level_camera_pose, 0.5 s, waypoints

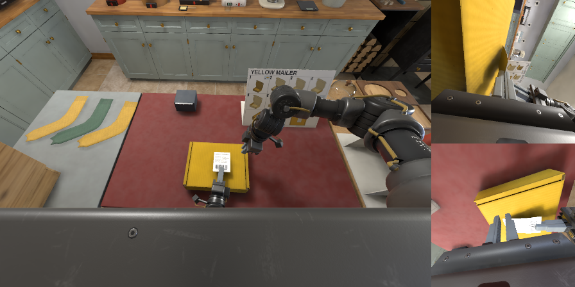R 126 618 326, -24 97 3, -13 0 -99, 11. L 25 658 242, 16 18 97, 2 -98 17, 0. Base. Head 0 60. Camera 754, 0 87 50, 100 0 0
R531654332476597503487500401011 L506664311516518597502402517000 B500500500 E500500

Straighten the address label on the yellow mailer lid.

L506667310
